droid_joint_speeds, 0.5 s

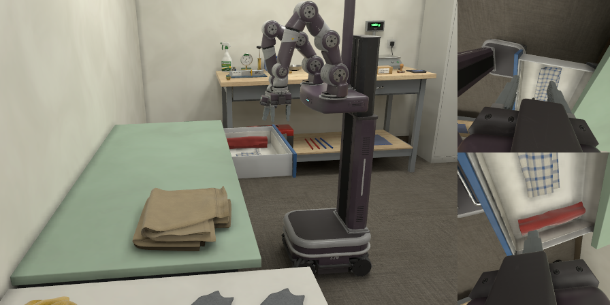R joints 0 32 24 137 1 -28 -90, 329 -189 192, 26 0 -97, 97 0 26, 0. L joints 7 17 11 135 0 18 82, 319 220 288, -2 0 -100, 100 -1 -2, 60. Torso joints 713. Base. Camera 683 2052 759, -6 -94 -32, -100 7 -2

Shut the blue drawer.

[0.00, 0.00, 0.00, 0.01, 0.00, -0.01, 0.00, 1.00, 0.00, -0.01, 0.00, 0.01, 0.00, 0.00, -0.01, 0.36, 0.000, -0.096, 0.129, 0.011]
